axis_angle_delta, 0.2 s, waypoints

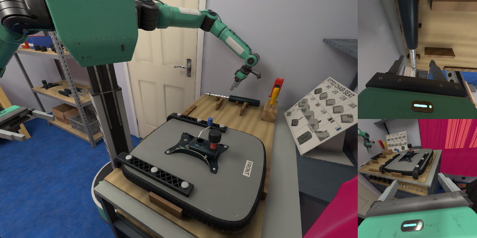R 291 -316 229, 63 73 -26, 76 -65 -1, 110. L 310 747 144, -39 -9 -92, 24 -97 0, 70. Base. Camera 947 -195 523, -70 51 -51, 59 80 -1

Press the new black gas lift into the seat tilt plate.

right position: 0.0 0.0 0.0; rotation: 0.97 0.23 -0.04 0.1
left position: -1.1 2.2 -1.3; rotation: -0.06 0.13 0.99 7.6
base: 0.0 0.0 0.0
